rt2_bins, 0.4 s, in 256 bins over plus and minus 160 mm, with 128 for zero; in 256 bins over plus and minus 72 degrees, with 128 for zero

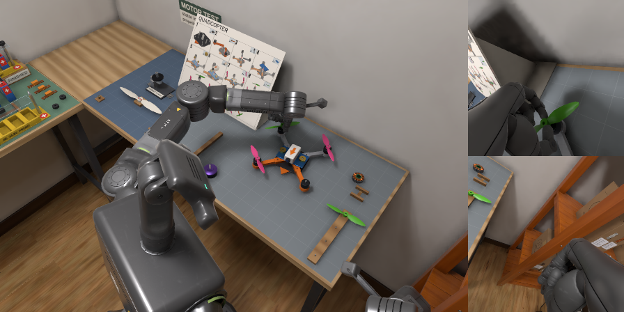R 380 -361 166, 0 0 -100, 100 -5 0, 0, tips 21 44 80, 18 48 125, 6 43 74, -10 40 66, -22 39 60. L 640 284 48, -1 0 -100, -38 -92 0, 4, tips 18 -33 107, 19 -58 108, 6 -45 62, -10 -43 56, -22 -42 51. Base. Camera -11 -362 935, 37 54 -76, 82 -57 0

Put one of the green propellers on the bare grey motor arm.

0 128 128 128 128 128 128 255 128 128 128 128 128 128 128 128 128 128 128 128 128 128 128 128 128 124 128 128 128 255 128 128 128 128 128 128 128 128 128 128 128 128 128 128 128 128 128 128
